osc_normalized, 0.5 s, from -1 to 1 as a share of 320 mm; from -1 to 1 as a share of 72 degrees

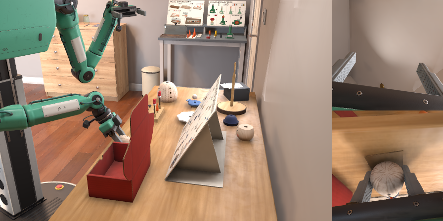R 516 124 22, 47 27 -84, -51 86 -1, 50. L 313 449 480, 90 -43 -7, 43 90 5, 110. Base. Camera 1270 -700 615, -52 77 -38, 83 56 0

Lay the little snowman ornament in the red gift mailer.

[-0.001, 0.003, 0.123, 0.000, 0.000, -0.004, 0.26, 0.000, 0.000, 0.000, 0.000, 0.000, 0.000, -1.00, 0.000, 0.000, 0.000]
